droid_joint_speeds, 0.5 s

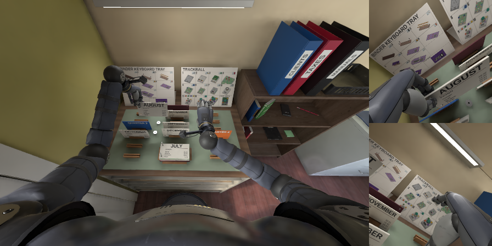R joints 20 26 -55 114 -35 -67 68, 550 -81 197, 61 -1 -79, 79 -1 61, 96, tips 15 -19 119, 21 111 122, 4 113 121, -12 114 118, -28 111 98. L joints 39 18 -13 89 23 -101 13, 600 248 223, -25 -3 -97, -97 1 25, 0, tips 15 -39 123, 21 -53 125, 4 -54 124, -12 -49 122, -27 -51 110. Torso joints 865. Base. Head 0 54. Camera 124 0 716, 58 0 -81, 0 -100 0

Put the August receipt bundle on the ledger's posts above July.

[-0.01, -0.47, -0.33, -0.54, -1.16, 0.02, 0.58, 0.00, 0.000, 0.000, 0.000, 0.000, 0.000, 0.000, 0.000, 0.000, 0.000, 0.000, 0.000, 0.000, 0.000, 0.000, 0.000, 0.40, -0.27, -0.58, -0.48, 0.16, -0.11, 0.47, 1.00, 0.000, 0.000, 0.000, 0.000, 0.000, 0.000, 0.000, 0.000, 0.000, 0.000, 0.000, 0.000, 0.000, 0.000, 0.000, 0.001, 0.000, 0.000, 0.000, 0.00, 0.00]
